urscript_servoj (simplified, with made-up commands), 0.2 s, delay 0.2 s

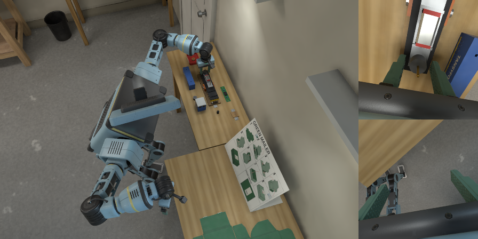R joints 42 113 12 119 121 -98 31, 349 -421 270, 0 0 -100, 0 -100 0, 110. L joints 92 95 -60 109 93 -90 -49, 382 539 90, 0 0 -100, -89 -45 0, 44. Torso joints 350. Base. Camera 535 -773 1645, -14 50 -86, 98 20 -4
right: servoj([0.7268, 1.9700, 0.2087, 2.0727, 2.1155, -1.7098, 0.5450])
right: rq_move(0)
left: servoj([1.5999, 1.6647, -1.0480, 1.9016, 1.6157, -1.5651, -0.8557])
left: rq_move(153)
set_torso([0.350])
set_base([0.000, 0.000, 0.0000])

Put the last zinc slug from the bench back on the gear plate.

left: servoj([1.6560, 1.6473, -0.9366, 1.9487, 1.6663, -1.7216, -0.7855])
set_base([0.000, 0.000, 0.0001])
